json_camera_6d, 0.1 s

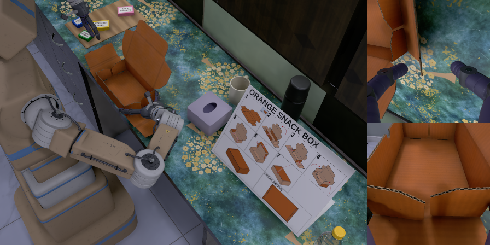R -178 -86 1512, -54 -35 77, 81 -47 36, 126, tips 0 -80 143, 0 78 144. L -378 -370 1618, 36 76 53, -52 -31 79, 53, tips 0 35 146, 0 -34 147. Base. Camera 2006, 0 -60 -80
{"right": {"position": [-0.178, -0.086, 1.512], "rotation": [-0.240, -0.810, -0.536, 0.806, -0.474, 0.355], "gripper": 0.126, "thumb": [0.000, -0.080, 0.143], "index": [0.000, 0.078, 0.144]}, "left": {"position": [-0.378, -0.370, 1.618], "rotation": [-0.773, 0.565, -0.288, -0.522, -0.310, 0.795], "gripper": 0.053, "thumb": [0.000, 0.035, 0.146], "index": [0.000, -0.034, 0.147]}, "base": [0.000, 0.000, 0.000]}

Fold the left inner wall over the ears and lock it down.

{"right": {"position": [-0.178, -0.086, 1.512], "rotation": [-0.240, -0.809, -0.537, 0.806, -0.475, 0.354], "gripper": 0.126, "thumb": [0.000, -0.063, 0.149], "index": [0.000, 0.051, 0.152]}, "left": {"position": [-0.389, -0.367, 1.652], "rotation": [-0.761, 0.577, -0.296, -0.531, -0.292, 0.796], "gripper": 0.054, "thumb": [0.000, 0.036, 0.146], "index": [0.000, -0.035, 0.147]}, "base": [0.000, 0.000, 0.000]}
